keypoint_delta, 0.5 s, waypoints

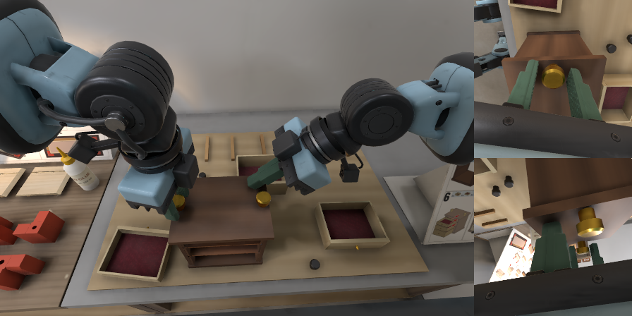R 34 329 222, -68 73 -3, 5 1 -100, 0. L -100 325 177, -1 100 0, 21 0 98, 35. Base. Head -3 50. Camera 520, 0 77 64, 100 0 0

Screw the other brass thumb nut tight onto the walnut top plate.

R499508501504504499504503499 L501501501442500477557501523 B500500500 E500500
